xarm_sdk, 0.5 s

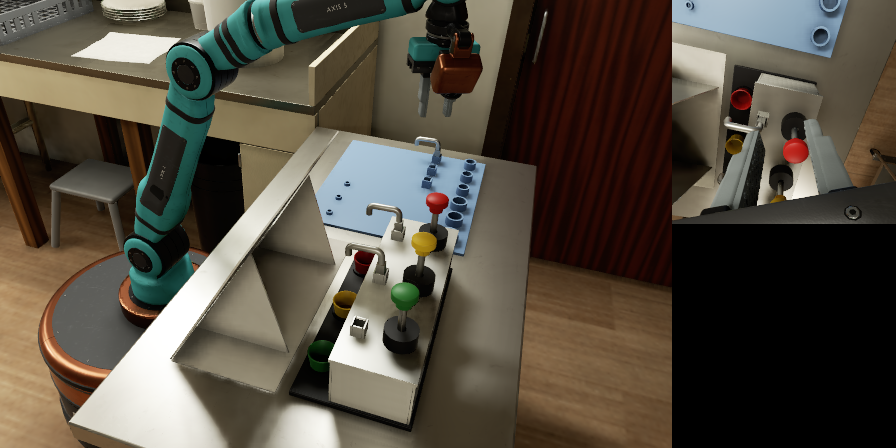R 618 -460 341, -1 -2 -100, 99 -15 -1, 34. Base. Camera 192 -1305 748, 23 78 -58, 96 -26 3
arm.set_servo_cartesian([617.8, -459.7, 341.3, -179.7, 1.2, 81.6])
arm.set_gripper_position(263)
base.move(0.0, 0.0, 0.0)

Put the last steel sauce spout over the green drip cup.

arm.set_servo_cartesian([679.2, -365.6, 342.3, -179.9, 0.3, 140.2])
